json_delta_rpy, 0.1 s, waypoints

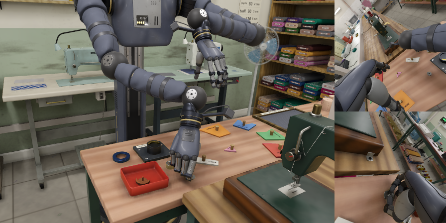R 675 -96 3, 0 0 -100, 77 -63 0, 4, tips 17 33 107, 18 61 108, 6 43 74, -10 41 66, -21 39 59. L 466 76 213, 0 0 -100, -100 0 0, 96, tips 15 12 123, 21 -106 124, 4 -106 125, -13 -107 122, -28 -104 102. Camera 1187 -439 434, -83 43 -36, 44 90 4

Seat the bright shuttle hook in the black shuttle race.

{"right": {"position": {"x": 0.8, "y": 0.6, "z": -0.3}, "grip": 0.00, "thumb": {"thumb_x": 0.0, "thumb_y": 5.0, "thumb_z": 0.0}, "index": {"index_x": 0.0, "index_y": -5.0, "index_z": 0.0}, "middle": {"middle_x": 0.0, "middle_y": 0.8, "middle_z": -0.7}, "ring": {"ring_x": 0.0, "ring_y": -0.3, "ring_z": -0.4}, "little": {"little_x": 0.1, "little_y": 0.7, "little_z": -0.4}}, "left": {"position": {"x": -0.2, "y": 0.1, "z": 0.1}}}
